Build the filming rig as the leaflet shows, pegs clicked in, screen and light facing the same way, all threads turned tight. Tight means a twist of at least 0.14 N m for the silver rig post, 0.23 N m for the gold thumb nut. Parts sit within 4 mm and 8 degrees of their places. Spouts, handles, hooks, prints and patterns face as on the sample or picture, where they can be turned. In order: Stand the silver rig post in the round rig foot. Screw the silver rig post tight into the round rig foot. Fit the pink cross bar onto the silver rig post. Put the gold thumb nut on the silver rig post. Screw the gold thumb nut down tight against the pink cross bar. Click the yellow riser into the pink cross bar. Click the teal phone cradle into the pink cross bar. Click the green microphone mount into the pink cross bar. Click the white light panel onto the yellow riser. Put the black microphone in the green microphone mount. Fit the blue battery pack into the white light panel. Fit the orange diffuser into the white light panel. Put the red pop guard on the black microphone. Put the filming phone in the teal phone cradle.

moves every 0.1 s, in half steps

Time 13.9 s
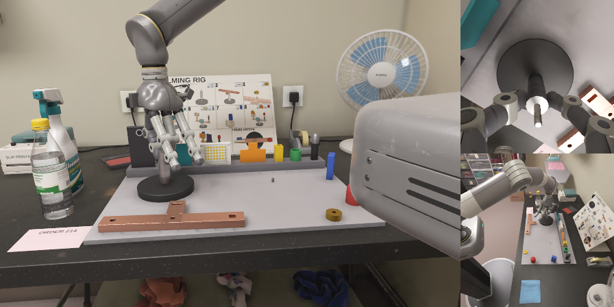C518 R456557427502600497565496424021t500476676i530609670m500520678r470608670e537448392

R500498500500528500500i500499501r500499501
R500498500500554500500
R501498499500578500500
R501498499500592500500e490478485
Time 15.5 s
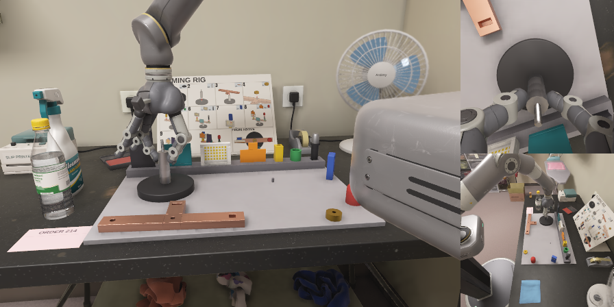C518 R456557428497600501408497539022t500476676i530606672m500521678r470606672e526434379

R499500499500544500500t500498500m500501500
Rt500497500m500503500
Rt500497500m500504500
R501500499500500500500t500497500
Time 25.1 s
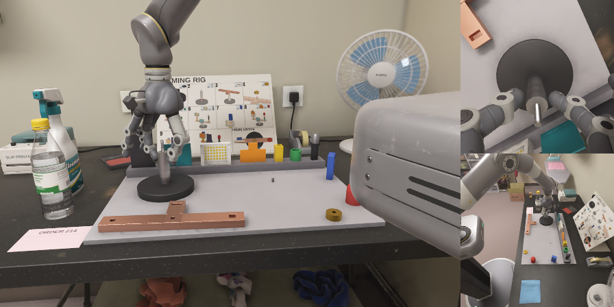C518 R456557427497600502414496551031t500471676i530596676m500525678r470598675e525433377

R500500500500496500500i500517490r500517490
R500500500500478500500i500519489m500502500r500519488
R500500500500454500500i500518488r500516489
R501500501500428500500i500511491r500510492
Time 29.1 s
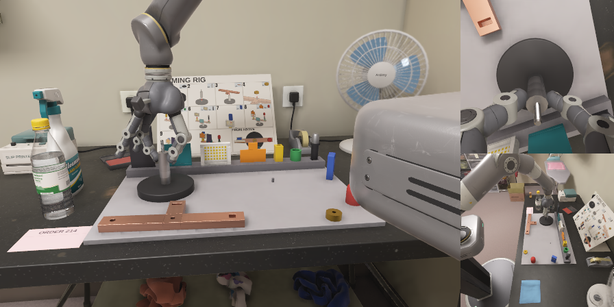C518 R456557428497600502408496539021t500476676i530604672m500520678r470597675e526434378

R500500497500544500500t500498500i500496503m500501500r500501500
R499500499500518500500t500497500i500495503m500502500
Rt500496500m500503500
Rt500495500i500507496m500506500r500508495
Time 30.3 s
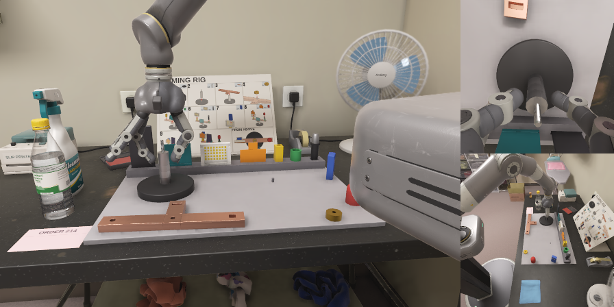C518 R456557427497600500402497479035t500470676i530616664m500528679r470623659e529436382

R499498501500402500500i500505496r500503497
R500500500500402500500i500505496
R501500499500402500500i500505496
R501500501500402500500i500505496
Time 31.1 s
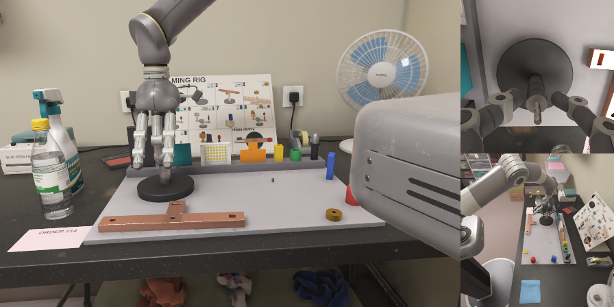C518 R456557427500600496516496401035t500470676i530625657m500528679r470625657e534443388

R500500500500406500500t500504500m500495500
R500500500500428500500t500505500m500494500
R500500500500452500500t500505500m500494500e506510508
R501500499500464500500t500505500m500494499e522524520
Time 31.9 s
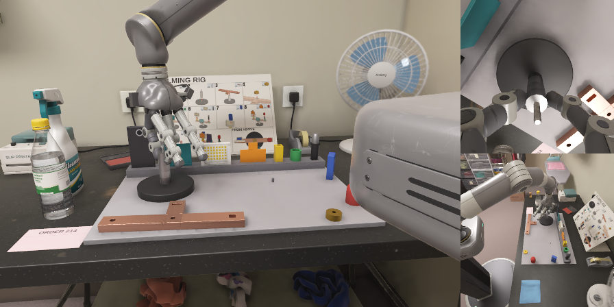C518 R456557427502600497566496425022t500475676i530622659m500520678r470622659e538448392

R500500500500504500500t500511496i500493506m500484493r500492506
R500500500500524500500t500511496i500492506m500483493r500492506
R500500500500550500500i500492506m500484494r500492506
R500500500500574500500i500492506r500492505
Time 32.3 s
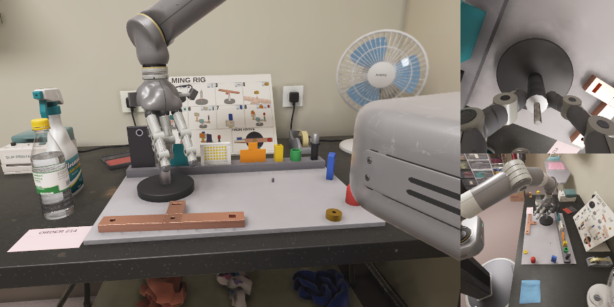C518 R456557427502600497544496410020t500476675i530613666m500520678r470613666e538448392

R500500500500590500500i500492505r500492505e490482488
R501500499500598500500i500492505r500492505e478468477
R501500499500598500500i500492505r500492505
R500500500500598500500i500492504r500492505
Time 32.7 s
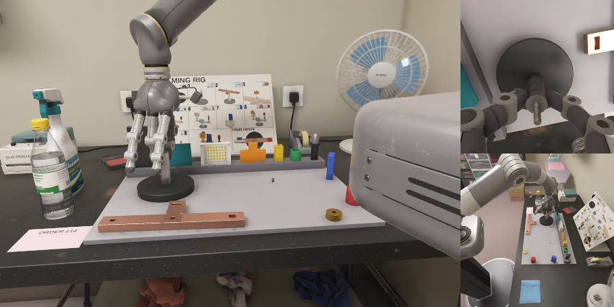C518 R456557427499600497481497402020t500476675i530605672m500520678r470604671e534443388

R500500500499600499500r500491504
R501500499499600499500
R501500499500598500500i500496502r500496502
R501500499500598500500
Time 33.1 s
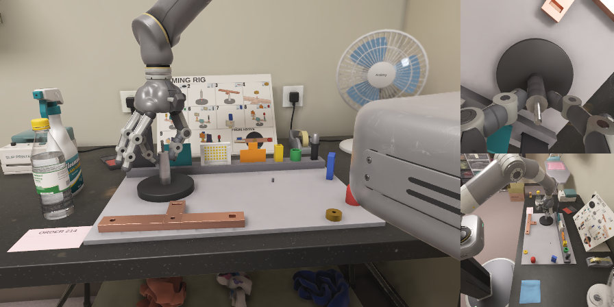C518 R456557427497600498419497442020t500476675i530598675m500520678r470595676e532439385

R500500497500598500500
R500500497500598500500
R500500497500598500500
R500500497500590500500t500506498m500491497
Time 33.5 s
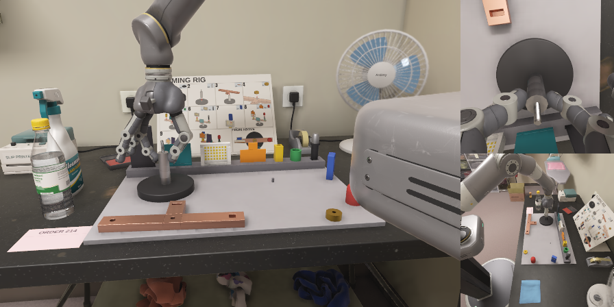C518 R456557428497600501403496522021t500476675i530595676m500520678r470595676e528435380

R500500497500574500500t500501500m500499500
R500500497500550500500t500498500m500501500
R500500497500522500500t500497500m500502500
Rt500496500m500503500
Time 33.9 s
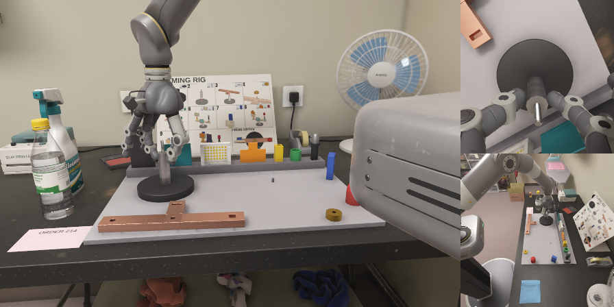C518 R456557427497600502414496551025t500474676i530595676m500522678r470595676e525433377

Rt500496500m500503500
Rt500498500i500502499m500504500r500502499
Ri500515491r500515492
R500500500500492500500i500520488r500519489
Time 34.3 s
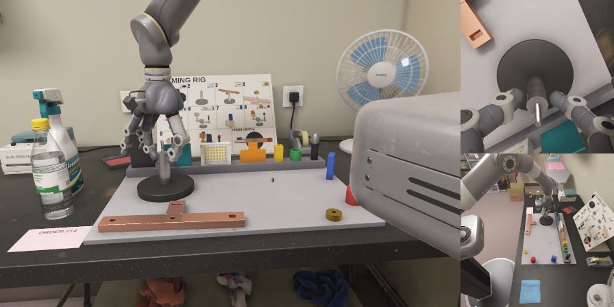C518 R456557427497600502414496551032t500471676i530599674m500526678r470599674e525433377

R500500500500474500500m500501500r500522486
R501500501500452500500i500513491r500515489
R500498500500430500500t500499500i500511492r500510492
R500498500500418500500i500508493
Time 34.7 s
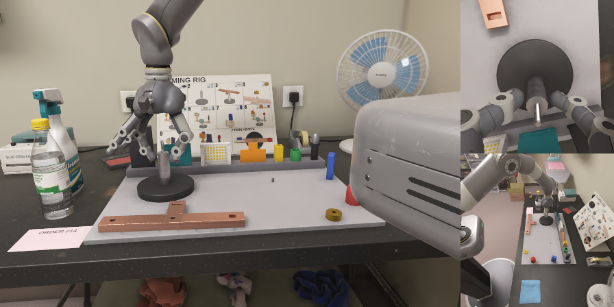C518 R456557427496600501401496510033t500471676i530622660m500527678r470620661e528435380

R500500500500416500500i500505496r500505496
R500500500500424500500t500505500m500494500
R499500501500440500500t500505500
R500500500500460500500t500505500m500494500
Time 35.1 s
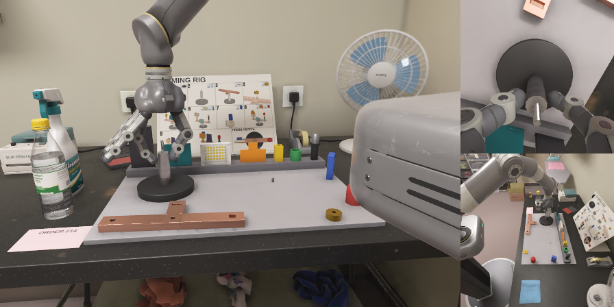C518 R456557427497600499409497459025t500474676i530625657m500522678r470624657e531437383

R500500500500482500500t500500501m500494500
R500498500t500499500m500498500
Rt500504499i500499501m500494498r500499501
Rt500509497i500495504m500488495r500495504
R500500500500508500500t500512496i500491507m500484493r500493506
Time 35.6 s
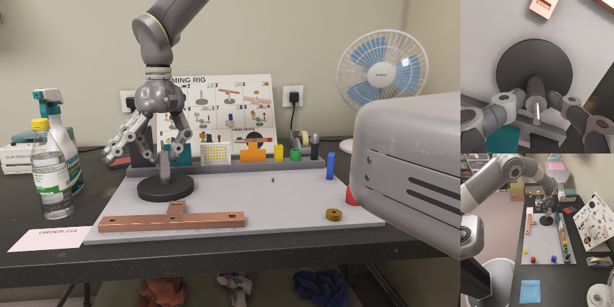C518 R456557427497600499411496455022t500475676i530623659m500520678r470623658e531438384

R500500500500526500500i500492506r500493506
R500498500500542500500t500511497i500492506m500484494r500492506
R500498500500546500500i500492505r500492506
R500498500500538500500i500492505r500492506
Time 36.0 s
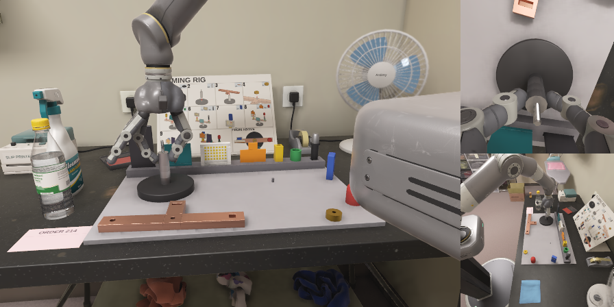C518 R456557427497600499402497480021t500475676i530612667m500519678r470613666e529436382

Ri500492505r500492505
R500500500500504500500t500511496i500492505
Ri500492505r500497502
Ri500491504r500495503
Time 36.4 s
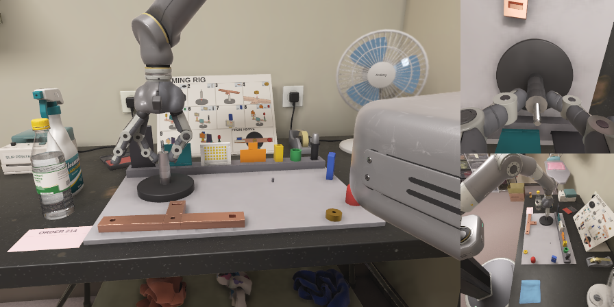C518 R456557427497600500401497489020t500476676i530603673m500519678r470606671e529436381

R500498500500512500500
R500498500500536500500i500495502r500498501
R500500500500554500500r500499500
R500500500500562500500
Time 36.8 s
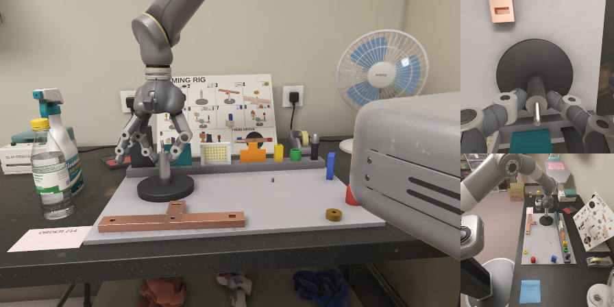C518 R456557427497600500400497507020t500476676i530596675m500520678r470602673e527435380

R500498500500550500500r500498501
R501498499500524500500r500496502
R501500499500506500500
hold
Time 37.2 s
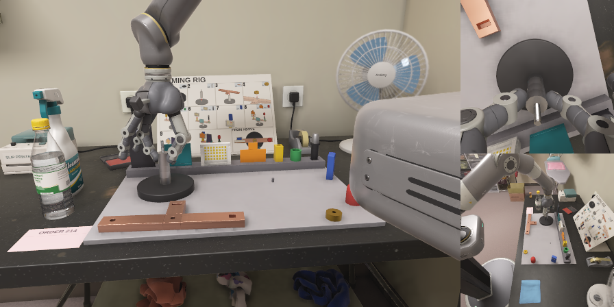C518 R456557427497600501406496535020t500476676i530595676m500520678r470599675e526434378

hold
Rr500498501
hold
R501498499
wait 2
R501498499500496500500t500506498m500491497
R501498499500492500500t500501500m500499500
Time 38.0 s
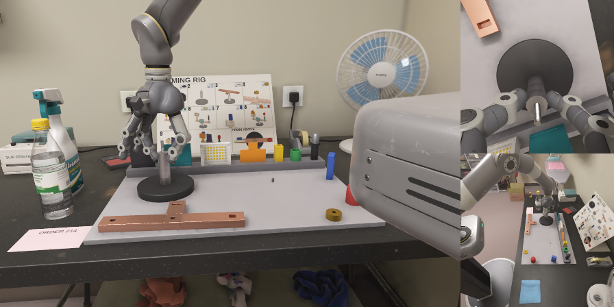C518 R456557427497600501406496534021t500476676i530595676m500520678r470596676e526434378

R501498499500490500500t500499500m500501500
R501500499500486500500t500497500m500502500
R500500500500476500500t500496500m500503500
R500500500500460500500t500495500i500507497m500506500r500507496
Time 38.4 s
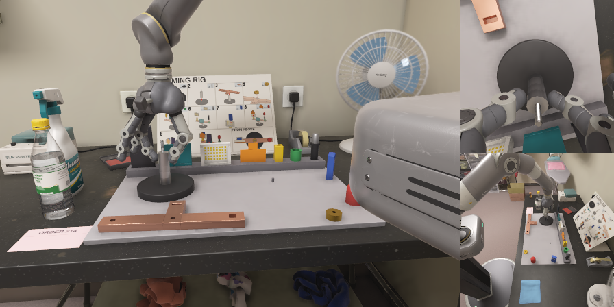C518 R456557427497600501402496522027t500473676i530595676m500523679r470596676e527434379

R500500500500434500500t500497500i500516492m500505499r500516491e519514521
R501500501500414500500t500502500i500528482m500496499r500527481
R501498501500416500500t500505500
R500498500500428500500t500505500
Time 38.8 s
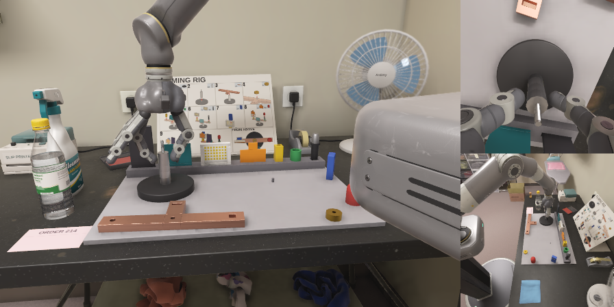C518 R457557427497600499406496465027t500473676i530620661m500523678r470620661e531437383

R500500500500454500500t500505500m500495500
R500500500500482500500t500501500m500495500
Rt500502499m500498499
Rt500506498i500498501m500492497r500498502
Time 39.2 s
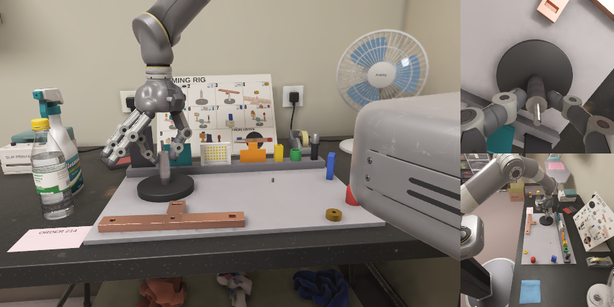C518 R457557427497600498416496446023t500474676i530624658m500521678r470625657e532438384

Rt500510497i500494505m500487495r500495505
Rt500512496i500493506m500485494r500493506
R499500501i500492506m500484494r500492506
Ri500492506r500492506
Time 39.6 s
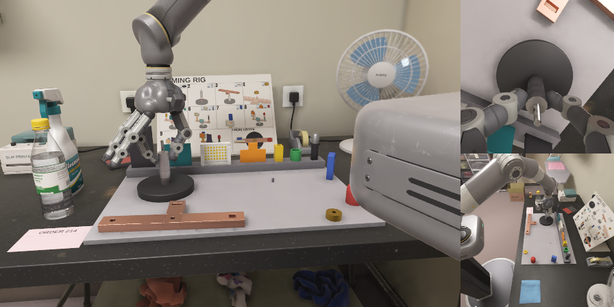C518 R457557427497600498415497447021t500476676i530617664m500520678r470618663e532438384

Ri500492506r500492506
Ri500492505r500492505
Ri500492505r500492505
Ri500493504r500492505
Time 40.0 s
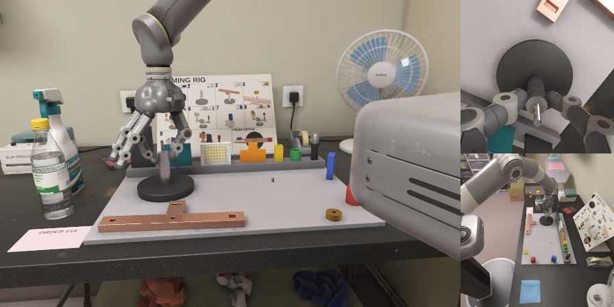C518 R457557427497600498415497447021t500476676i530606671m500520678r470608669e532438384

R499500501500508500500i500492504r500492505
R499500501500530500500r500492504
R499498501500548500500i500494503r500493503
R499500501500556500500i500495502r500494503
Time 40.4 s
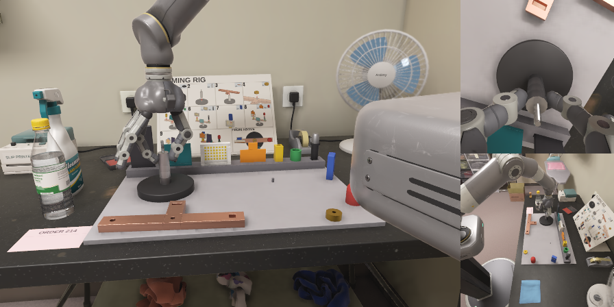C518 R456557427497600498406497465021t500476676i530599674m500520678r470598675e531437383

R499500501500552500500
R499498501500530500500
hold
hold
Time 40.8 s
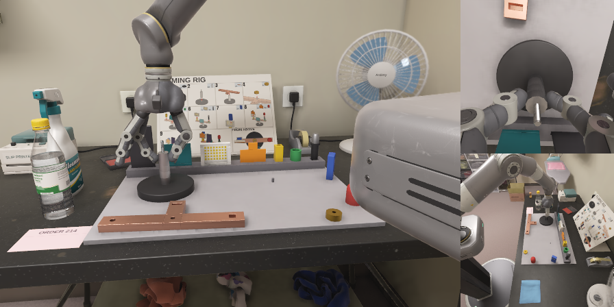C518 R456557427497600499401497489021t500476676i530595676m500520678r470595676e529436382

R500500503501514501500
R500500503500530500500
R499500501500544500500
R499500501500554500500
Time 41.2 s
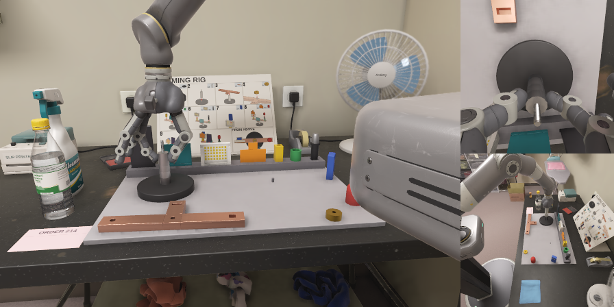C518 R456557427497600500400497509020t500476676i530595676m500520678r470595677e528435380

R501500501500550500500
R501500501500538500500
R501500501500520500500
hold
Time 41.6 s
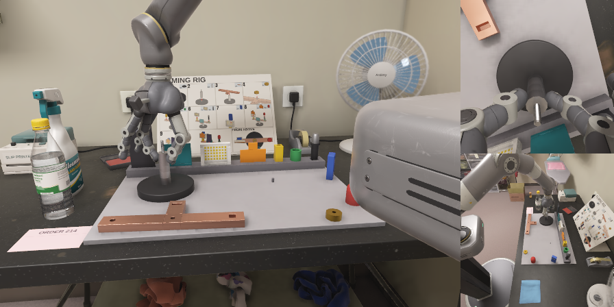C518 R456557427497600501407496537020t500476676i530595676m500520678r470595677e526434378

hold
R501500501501496499500t500508497m500488496
R501500501501492499500t500503499m500496499
R501500501500490500500t500499500m500501500
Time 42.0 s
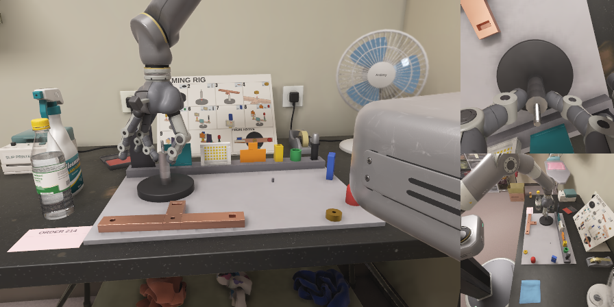C518 R456557427497600501407497536021t500476676i530595676m500520678r470595677e526434378

R501500501500486500500t500498500m500502500
R501500501500482500500t500497500m500503500
R500500500500474500500t500496500m500504500
R500500500500452500500
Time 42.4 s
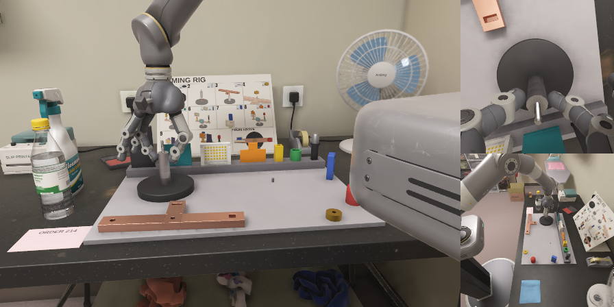C518 R456557427497600501402497521028t500472676i530595676m500524678r470595677e527435379

R500498500500432500500i500511494m500503500r500511494
R500498500500422500500i500520489m500502500r500517491
R500500500500422500500t500505500i500528482m500496500r500528481e519516521
R501502499500436500500
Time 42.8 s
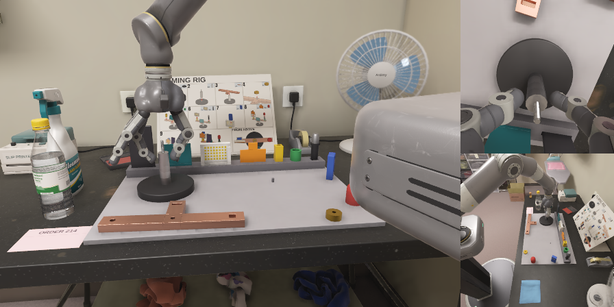C518 R456557427497600499406497466031t500471676i530615665m500526678r470612667e530437383

R500500500500454500500t500505500m500495500
R499498499500474500500t500505500m500495500
Rt500501500m500495500
R500500500t500502499m500499499
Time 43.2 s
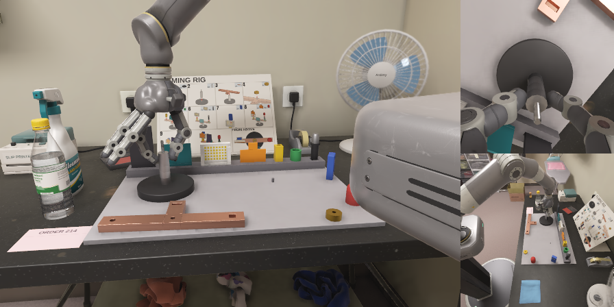C518 R456557427497600498416497446023t500474677i530625657m500521679r470624657e532438384

Rt500506498i500499501m500493497r500498502
R500500500500506500500t500510496i500495505m500487495r500494505
R500500500500526500500t500512496i500491508m500484494r500493506
R500500500500548500500i500492507r500492506
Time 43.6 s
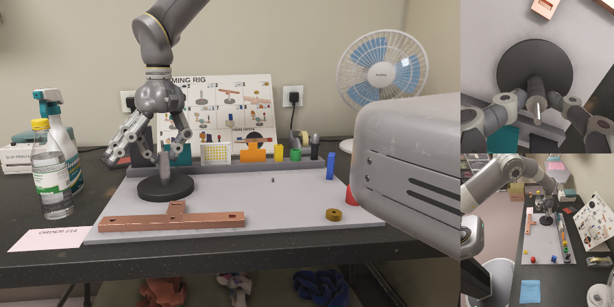C518 R456557427497600498412497454021t500476676i530620661m500520678r470620661e531438384

R500500500500556500500i500492506r500492506
R500500500500554500500i500492506r500492506
R500500500500534500500i500494504r500492505
Rr500492505
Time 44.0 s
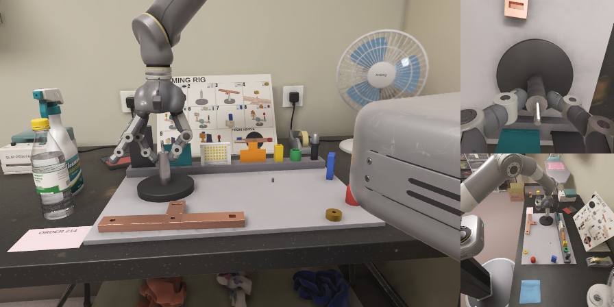C518 R456557427497600500401497489021t500476676i530607671m500520678r470609669e529436382

Rr500492505
Ri500502499r500492505
R500500500500504500500r500492504
R500500500500526500500r500493503
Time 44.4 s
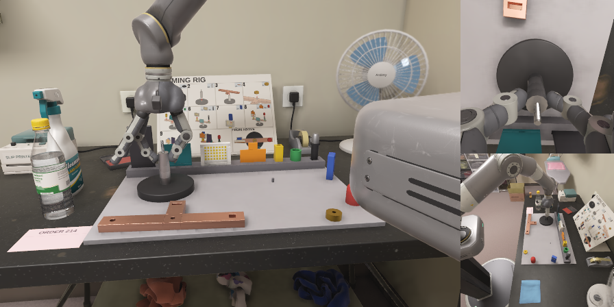C518 R456557427497600500401497490021t500476676i530605672m500520678r470600674e529436382

R500500500500550500500
R500500500500560500500r500497502
R500500500500558500500
R500500500500536500500
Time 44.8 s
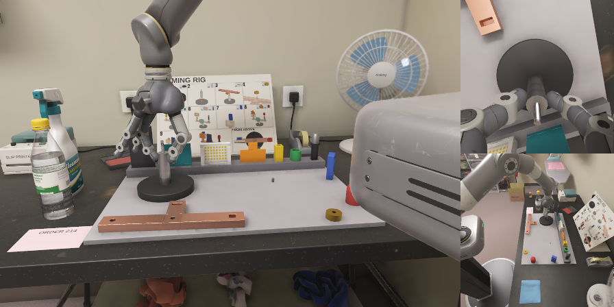C518 R456557427497600501406497534021t500476676i530607671m500520678r470595676e526434379

hold
hold
R500500500500496500500t500508497m500488496
R500500500500494500500t500503499i500501500m500496499
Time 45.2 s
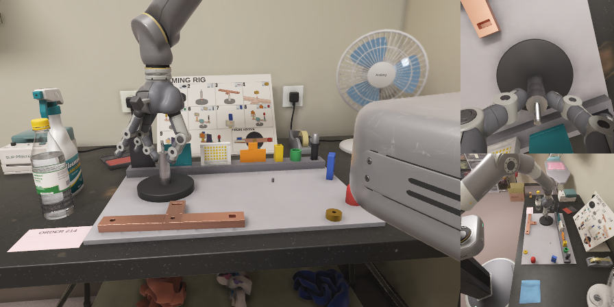C518 R456557427497600501406496534021t500476676i530607671m500520678r470595677e526434379

R500500500500490500500t500499500m500501500
R500500500500486500500t500498500m500502500
R500500500500482500500t500497500i500500501m500503500
R500500500500476500500t500496500i500498501m500504500
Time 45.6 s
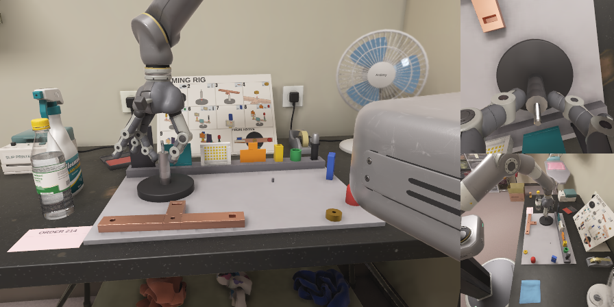C518 R456557427497600501403497522027t500473676i530607671m500523678r470595677e527435379

R500498500500456500500i500499501
R501498501500434500500i500508495m500503500r500514493
R500500500500424500500i500516488m500502500r500517491
R500500500500424500500t500504500i500519485m500496500r500526482
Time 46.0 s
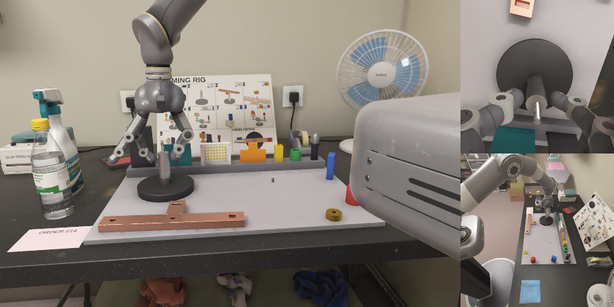C518 R456557427497600499404497473032t500471676i530612667m500526678r470610669e529436382

R500500500500436500500t500505500
R501500501500454500500t500505500m500495500
R500500500500476500500t500505500m500495500
R499500499500492500500t500500499m500495500
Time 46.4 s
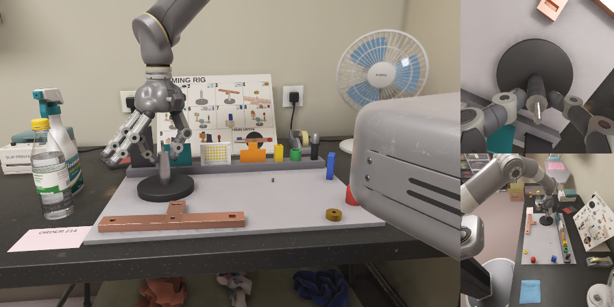C518 R456557427497600498416497446023t500475676i530621661m500521678r470624658e531438384

Rt500503499m500496499
R500500500t500507497i500501499m500491496r500497502
R501500501500506500500t500512496i500496503m500486494r500493506
R500500500500526500500i500493506m500486494r500493506e503498500
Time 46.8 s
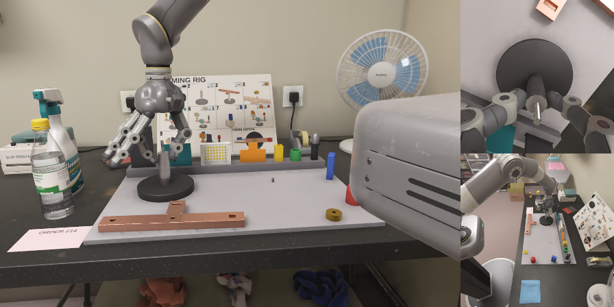C518 R456557427497600498414497450021t500475675i530616664m500520678r470620661e531438384

R500498500500546500500t500511497i500493505m500485495r500492506
R501498499500556500500i500495503r500492506
R501500499500554500500i500496503r500492506
R500500500500534500500i500493504m500485494r500492505
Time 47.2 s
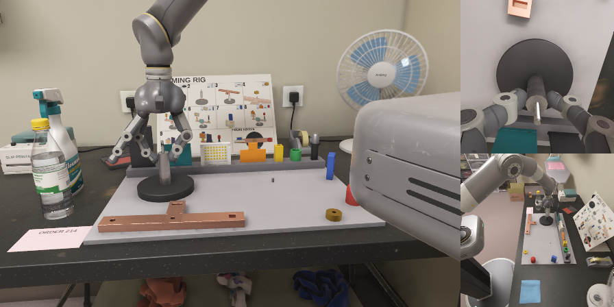C518 R456557427497600500401497486021t500476676i530610669m500520678r470611668e530436382

hold
Ri500497502r500497502
Ri500495502r500495503
R500500500500504500500
